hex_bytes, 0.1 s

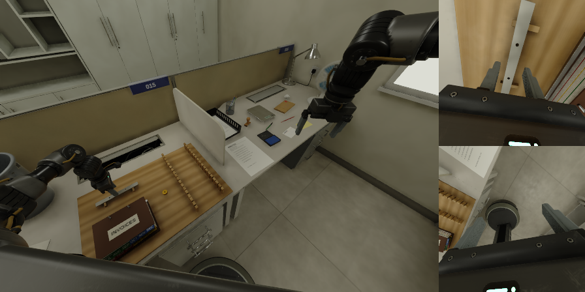R 347 348 399, 0 100 0, 99 0 -12, 110. L -551 713 362, 0 100 0, 60 0 -80, 44. Base. Camera 776, 0 72 69, 100 0 0

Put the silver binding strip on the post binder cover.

8008008008008008000007FF7FD8648008008009AA800800800
